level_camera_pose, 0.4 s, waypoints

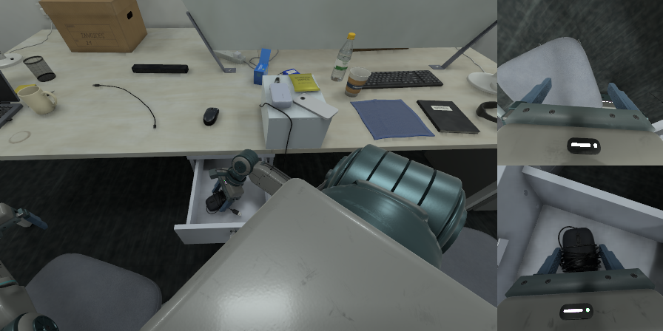R -109 687 389, -48 86 -16, -42 -7 91, 73. L -654 594 205, 0 100 0, 68 0 73, 110. Camera 1324, 0 78 63, 100 0 0
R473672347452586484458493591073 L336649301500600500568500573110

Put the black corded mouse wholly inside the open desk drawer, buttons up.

R473675347452587485460493591065
